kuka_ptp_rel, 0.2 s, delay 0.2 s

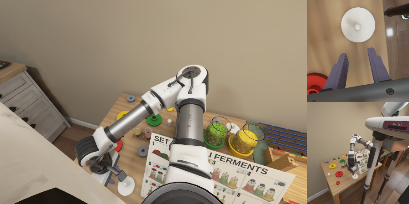R joints -11 100 -105 145 -92 77 50, 290 253 81, 3 -10 -99, -97 -26 -1, 34. Torso joints 679. Base. Camera 239 41 671, 59 35 -72, 51 -86 0

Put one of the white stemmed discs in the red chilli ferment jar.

PTP_REL {A1 0.60, A2 -0.23, A3 -0.90, A4 0.36, A5 -0.55, A6 -0.30, A7 0.66}
